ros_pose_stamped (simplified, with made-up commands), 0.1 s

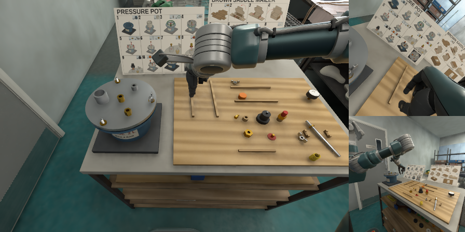R 516 -57 183, 0 0 -100, 100 2 0, 7, tips 15 31 124, 15 62 125, 7 43 75, -10 40 66, -21 39 60. Base. Head 0 52. Camera 129 -3 539, 62 0 -79, 0 -100 0
pose: {position: {x: 0.5155, y: -0.0566, z: 0.1831}, orientation: {x: -0.700, y: -0.714, z: -0.001, w: 0.001}}
gripper: {position: 0.0066}
thumb: {thumb_x: 0.0153, thumb_y: 0.0312, thumb_z: 0.1242}
index: {index_x: 0.0155, index_y: 0.0621, index_z: 0.1252}
middle: {middle_x: 0.0066, middle_y: 0.0434, middle_z: 0.0748}
ring: {ring_x: -0.0099, ring_y: 0.0402, ring_z: 0.0665}
little: {little_x: -0.0210, little_y: 0.0390, little_z: 0.0598}
base: {forward: 0.0000, left: 0.0000, turn_left: 0.000}
head: {pan: 0.000, tilt: 0.901}

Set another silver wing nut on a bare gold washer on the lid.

pose: {position: {x: 0.5045, y: -0.1038, z: 0.1706}, orientation: {x: -0.754, y: -0.657, z: 0.002, w: -0.002}}
gripper: {position: 0.0068}
thumb: {thumb_x: 0.0148, thumb_y: 0.0305, thumb_z: 0.1242}
index: {index_x: 0.0152, index_y: 0.0617, index_z: 0.1257}
middle: {middle_x: 0.0066, middle_y: 0.0433, middle_z: 0.0748}
ring: {ring_x: -0.0100, ring_y: 0.0402, ring_z: 0.0669}
little: {little_x: -0.0207, little_y: 0.0390, little_z: 0.0598}
base: {forward: -0.0001, left: -0.0001, turn_left: 0.000}
